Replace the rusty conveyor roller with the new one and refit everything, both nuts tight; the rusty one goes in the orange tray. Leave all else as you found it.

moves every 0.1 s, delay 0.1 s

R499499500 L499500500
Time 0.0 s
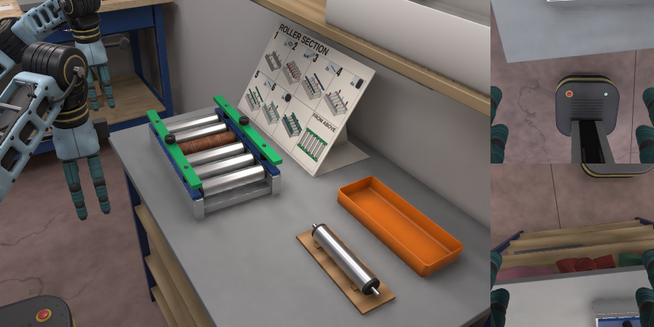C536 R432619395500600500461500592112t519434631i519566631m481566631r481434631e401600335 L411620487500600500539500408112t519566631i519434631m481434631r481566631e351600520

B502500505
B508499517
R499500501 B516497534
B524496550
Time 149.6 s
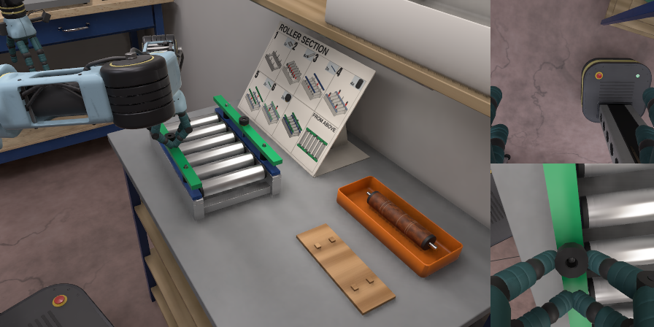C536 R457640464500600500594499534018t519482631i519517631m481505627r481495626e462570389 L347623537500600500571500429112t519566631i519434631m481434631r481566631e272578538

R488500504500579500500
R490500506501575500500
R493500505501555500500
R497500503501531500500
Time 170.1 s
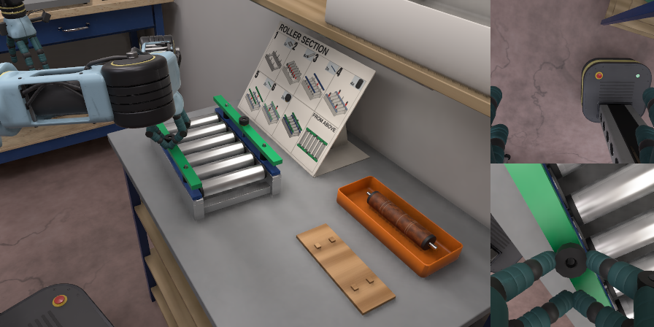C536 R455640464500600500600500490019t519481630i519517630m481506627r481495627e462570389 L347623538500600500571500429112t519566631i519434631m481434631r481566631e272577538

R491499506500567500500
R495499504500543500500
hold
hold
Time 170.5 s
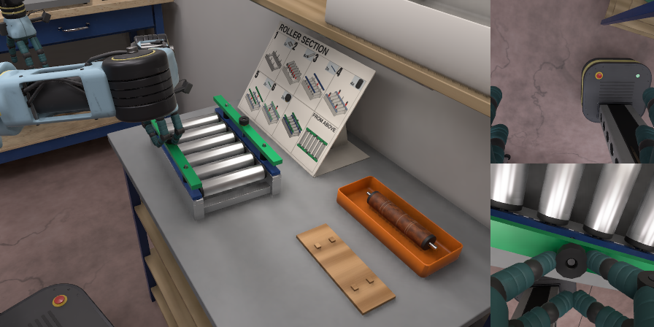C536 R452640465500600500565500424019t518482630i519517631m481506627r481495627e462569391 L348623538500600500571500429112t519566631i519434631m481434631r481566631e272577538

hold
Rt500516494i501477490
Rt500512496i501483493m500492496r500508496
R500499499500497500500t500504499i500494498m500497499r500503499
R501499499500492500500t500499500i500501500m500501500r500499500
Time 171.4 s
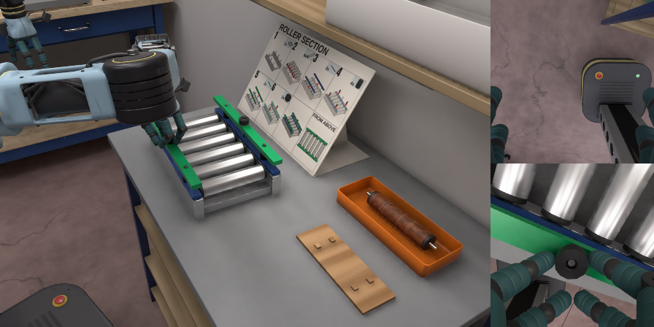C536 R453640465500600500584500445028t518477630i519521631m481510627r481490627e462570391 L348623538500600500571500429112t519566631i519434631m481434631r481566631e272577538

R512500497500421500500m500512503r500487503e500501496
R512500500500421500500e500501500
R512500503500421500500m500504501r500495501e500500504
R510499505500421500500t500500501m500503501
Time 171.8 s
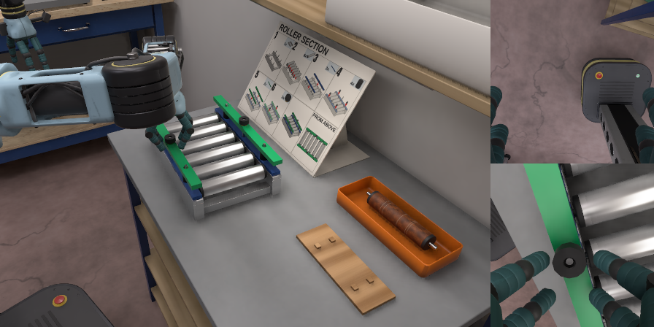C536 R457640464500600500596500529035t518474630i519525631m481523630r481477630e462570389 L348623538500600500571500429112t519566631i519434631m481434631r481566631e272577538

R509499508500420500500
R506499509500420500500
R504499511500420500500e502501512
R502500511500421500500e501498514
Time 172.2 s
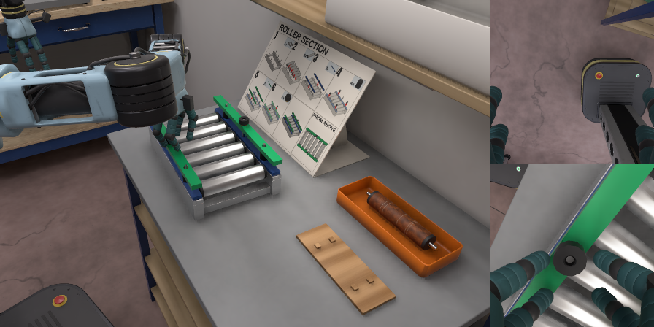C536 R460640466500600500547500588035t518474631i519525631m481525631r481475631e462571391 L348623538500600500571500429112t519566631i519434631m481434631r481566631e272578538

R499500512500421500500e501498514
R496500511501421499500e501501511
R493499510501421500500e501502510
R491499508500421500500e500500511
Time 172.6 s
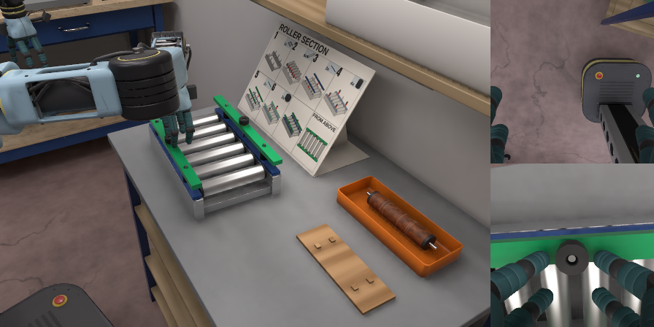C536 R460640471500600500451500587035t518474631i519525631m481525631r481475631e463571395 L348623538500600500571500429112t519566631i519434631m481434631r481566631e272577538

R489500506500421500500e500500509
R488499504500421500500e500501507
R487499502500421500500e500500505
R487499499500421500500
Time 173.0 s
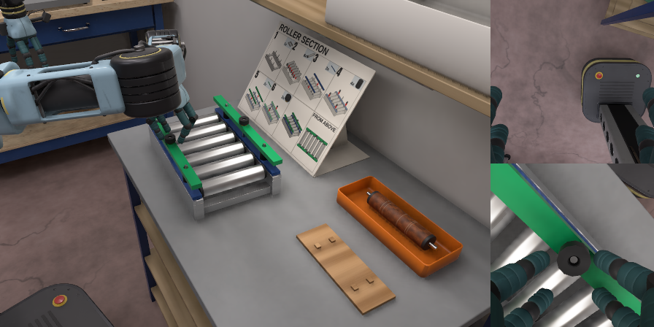C536 R456640473500600500402500517035t518474631i519525631m481525631r481475631e463571398 L348623538500600500571500429112t519566631i519434631m481434631r481566631e272577538

R487500496500420500500
R488500493500420500500
R490500490500421500500e500501494
R493500489500425500500e500500491
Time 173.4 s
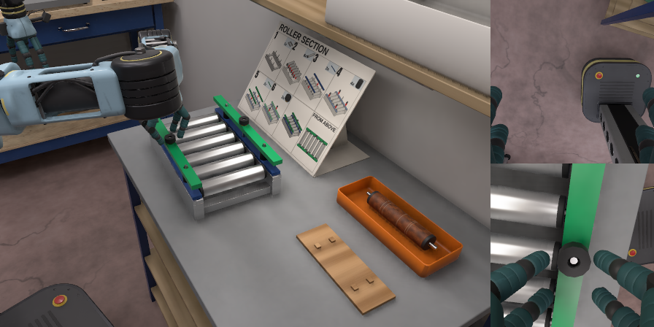C536 R452640472500600500425500434035t518474631i519525631m481525631r481475631e463572398 L348623538500600500571500429112t519566631i519434631m481434631r481566631e272577538

R495499491500446500500
R497500495500469500500
hold
hold
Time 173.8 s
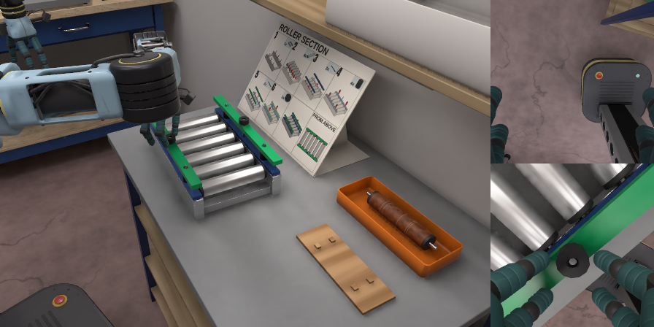C536 R451640470500600500474500404035t518474631i519525631m481525631r481475631e463572395 L348623538500600500571500429112t519566631i519434631m481434631r481566631e272577538

R500499499
hold
Rt500512500i500489500m500489500r500511501
Rt500505499i500494499m500493499r500505500
Rt500504500i500496500m500496500r500503500
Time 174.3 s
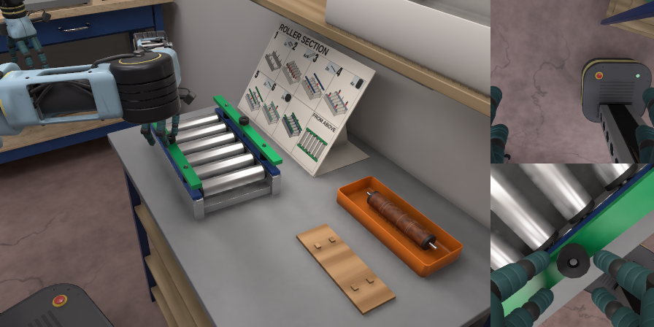C536 R451640470500600500475500403031t518477632i519524631m481524631r481477631e463572395 L348623538500600500571500429112t519566631i519434631m481434631r481566631e272577538

Rt500502500m500497500r500503500
Rt500509498i500489497m500490497r500511497
Rt500513495i500482493m500483493r500518493
R500500501500513500500t500512495i500481493m500485493
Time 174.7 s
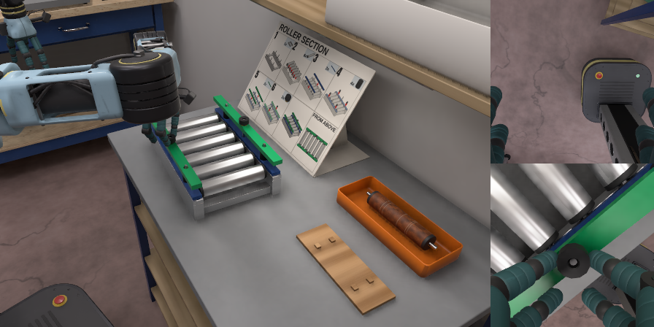C536 R451640470500600500475500403022t518482631i519520631m481514630r481486630e463572395 L348623538500600500571500429112t519566631i519434631m481434631r481566631e272577538

R502500504500536500500t500513495i500480492m500489495r500511495
R504499507501558500500e500498508
R507499508501571500500t500514495i500478492m500492497r500508497e500497507
R509499507501575500500t500515494i500476490m500490495r500510495e500498506
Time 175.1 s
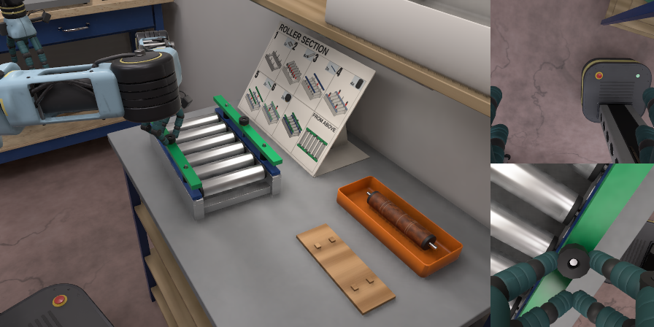C536 R452640471500600500439500421020t518483631i519519631m481506627r481494627e463572396 L348623538500600500571500429112t519566631i519434631m481434631r481566631e272577538

R511499505500577500500t500516493i500474488m500488494r500512494e500499505
R511499503500577500500e500500503
R512499501500577500500t500516494e500499500
R512499498500577499500e500499498
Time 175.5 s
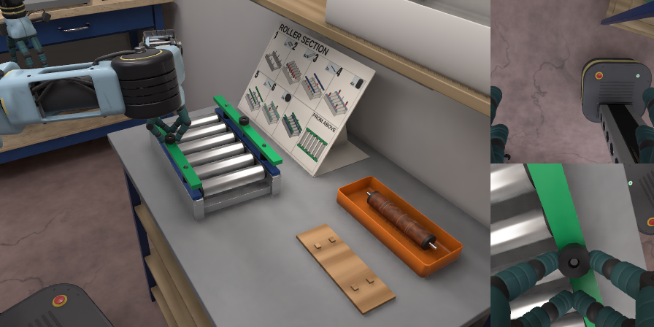C536 R455640473500600500400500495020t518484630i519519631m481506627r481494627e463571398 L348623537500600500571500429112t519566631i519434631m481434631r481566631e272577538

R511499496500577499500e500499495
R510499493500577499500e500498494
R509499492500577500500e499497493
R507499490500577500500
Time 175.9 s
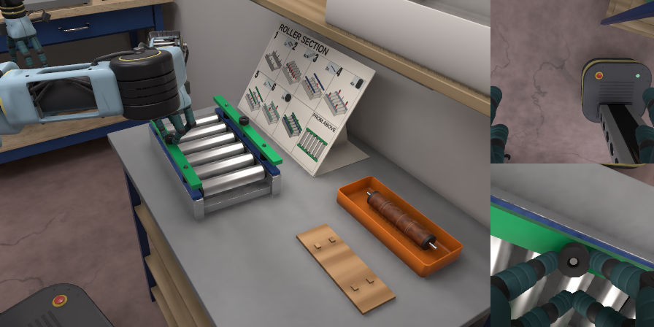C536 R459640471500600500431500572019t518483631i519519631m481506627r481494627e463571397 L347623537500600500571500429112t519566631i519434631m481434631r481566631e272577538

R505499489500577500500
R502499488500577500500
R500499488500577500500e499498488
R497499488500578499500e499497489
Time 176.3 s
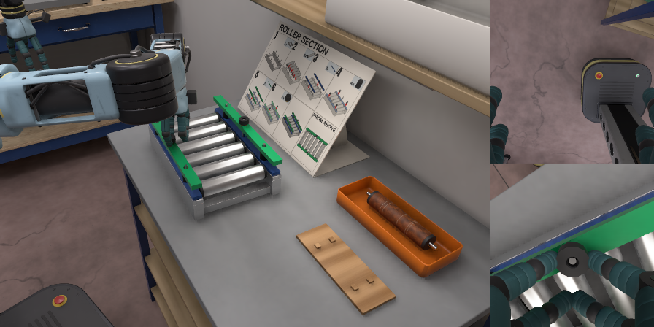C536 R460640468500600500499500600019t518483631i519518631m481506627r481494627e463571393 L347623537500600500571500429112t519566631i519434631m481434631r481566631e272578538

R495499489500578499500e499498489
R493499491500578499500e499498492
R491500493501577500500i500476489e499499494
R490500495501577500500e499498496
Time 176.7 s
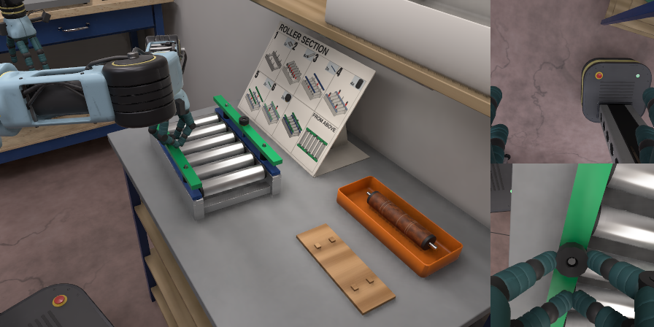C536 R458640464500600500583500556019t518482631i519518630m481506627r481494627e462571390 L347623538500600500571500429112t519566631i519434631m481434631r481566631e272577538

R489500497501577500500e499497499
R488499500500578500500
R489499503500578500500
R491499503500565500500
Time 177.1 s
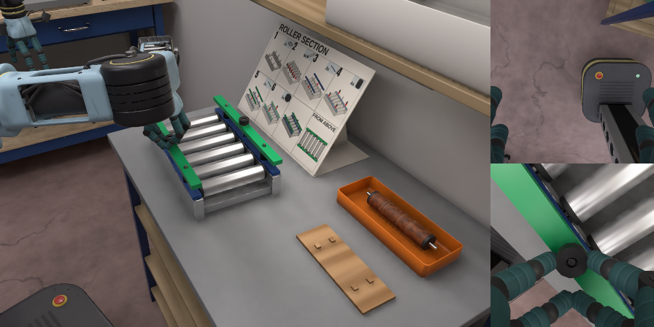C536 R454641464500600500597500474019t518482631i519518631m481506627r481494627e462570389 L347623538500600500571500429112t519566631i519434631m481434631r481566631e272578538

R495499502500541500500
R498499501500520500500
hold
hold
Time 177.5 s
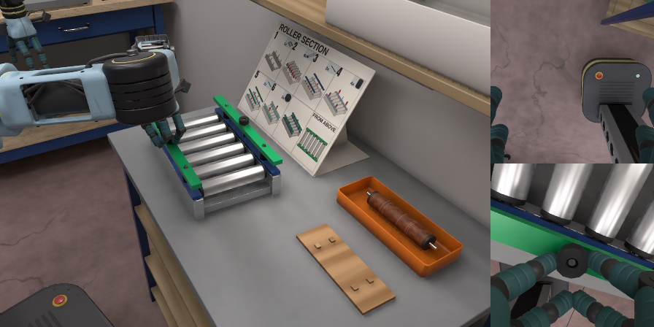C536 R452641465500600500575500434020t517482631i519518631m481506627r481494627e462570391 L348623538500600500571500429112t519566631i519434631m481434631r481566631e272578538

hold
Rt501514495i499482493m500491496r500509496
Rt501505499i500494498m500497499r500503499
Rt500499500i500501500m500501500r500499500
Rt500497500i500503500m500503500r500497500
Rt500495500i500505500m500505500r500495500
Rt501484500i500516500m500520503r500480503
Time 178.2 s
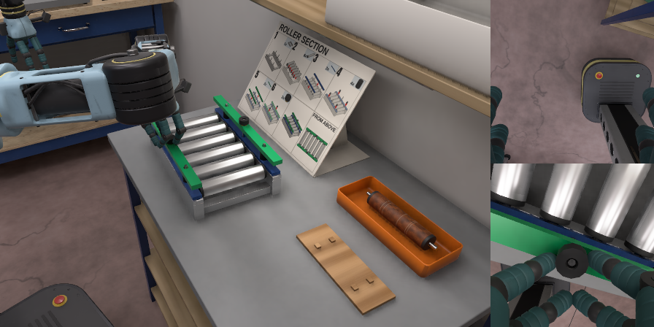C536 R452640465500600500574500433023t517480632i519520631m481507627r481493627e462570391 L347623538500600500571500429112t519566631i519434631m481434631r481566631e272578538

Rt502485499i500512500m500521503r500478503
Rt501492499m500518503r500481503
Rt501500499m500511501
Rm500506501
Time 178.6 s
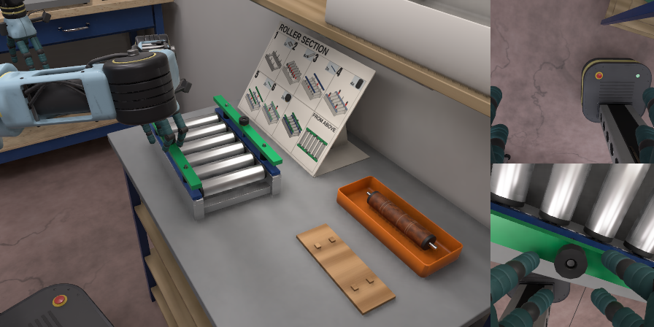C536 R452640465500600500574500433051t518465631i519532631m481527630r481473630e462570391 L348623538500600500571500429112t519566631i519434631m481434631r481566631e272578538

Rr500497500
hold
R499497499m500501500
R499486499
R499472497
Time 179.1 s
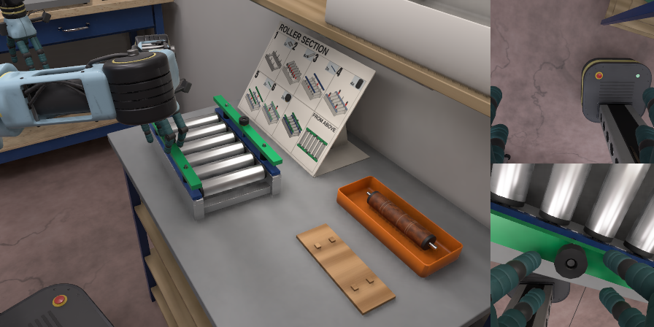C536 R452640465500600500574500433050t519467631i519533631m481532631r481467631e462570391 L348623538500600500571500429112t519566631i519434631m481434631r481566631e272578538

R500459487
R500452474e493489471
R501456458e489495456
R501464447e485502447
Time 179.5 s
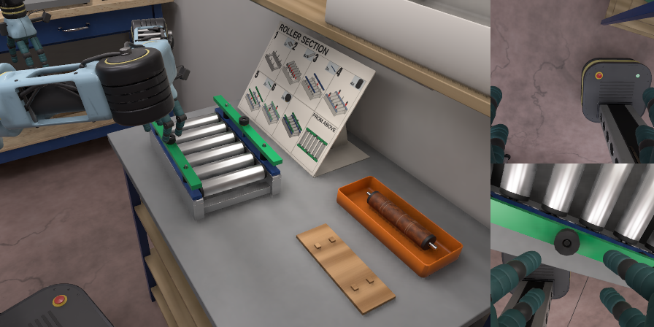C536 R452629462500600500574500433050t519467631i519533631m481533631r481467631e461567386 L348623538500600500571500429112t519566631i519434631m481434631r481566631e272578538

R501475448
R501482457
R501490473
R500495486
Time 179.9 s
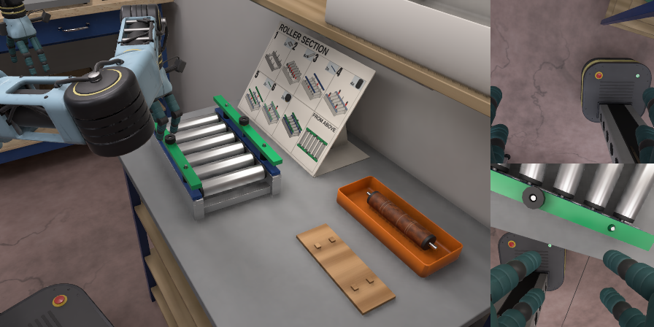C536 R453620448500600501574501433050t519467631i519533631m481533631r481467631e456569370 L347623537500600500571500429112t519566631i519434631m481434631r481566631e272577538

R500498495499500500500
R499499498
hold
hold
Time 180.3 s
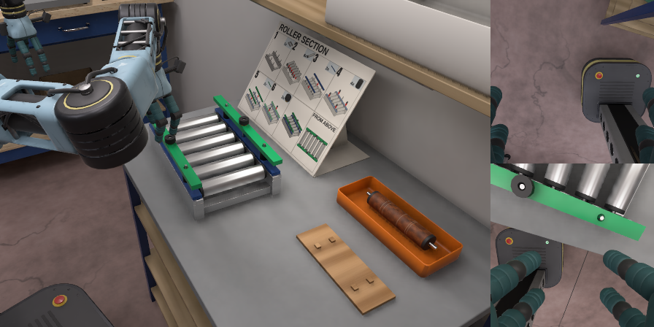C536 R453618443500600500574500433050t519467631i519533631m481533631r481467631e455570367 L348623538500600500571500429112t519566631i519434631m481434631r481566631e272577538

hold
hold
hold
hold
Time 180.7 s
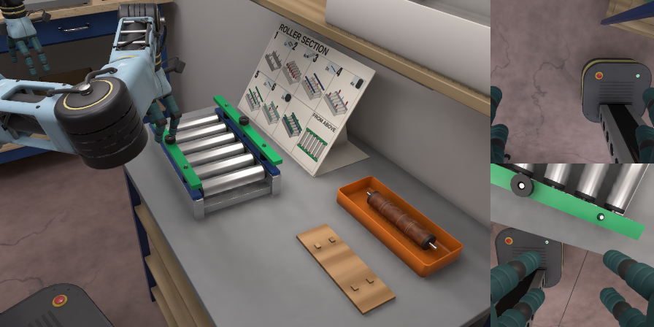C536 R453618443500600500574500433050t519467631i519533631m481533631r481467631e455570367 L348623538500600500571500429112t519566631i519434631m481434631r481566631e272577538

hold
hold
hold
hold
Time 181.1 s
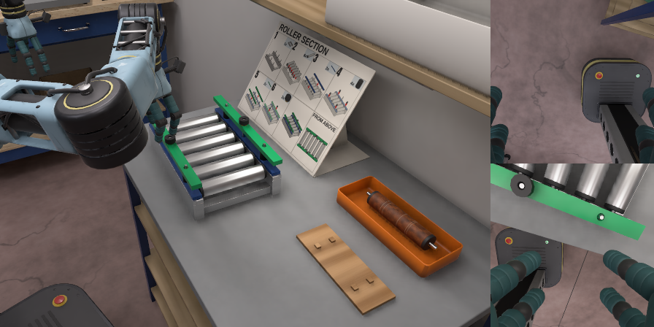C536 R453618443500600500574500433050t519467631i519533631m481533631r481467631e455570367 L348623538500600500571500429112t519566631i519434631m481434631r481566631e272577538

done
